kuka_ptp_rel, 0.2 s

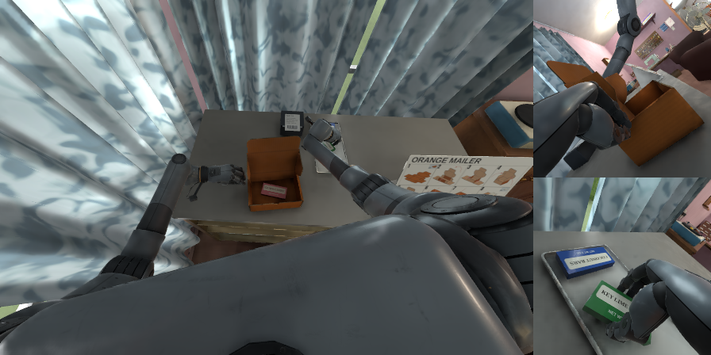R joints 23 26 -24 53 -9 -65 107, 610 -449 813, 15 -2 -99, 20 -98 5, 49, tips 16 12 123, 26 77 125, 6 77 124, -15 77 121. L joints 14 17 -20 78 97 -76 -95, 460 6 869, -3 -62 -78, 14 77 -62, 0, tips 16 -41 123, 24 -52 125, 6 -51 125, -13 -51 121. Torso joints 793. Base. Head -14 62. Camera 113 -16 1528, 46 -11 -88, -24 -97 0

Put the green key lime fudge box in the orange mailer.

R: PTP_REL {A1 -3.62, A2 2.25, A3 1.62, A4 9.77, A5 1.35, A6 -4.59, A7 -3.91}
R: GRIP(34.3)
L: PTP_REL {A1 -0.02, A2 0.00, A3 -0.02, A4 0.07, A5 -0.03, A6 0.03, A7 0.05}
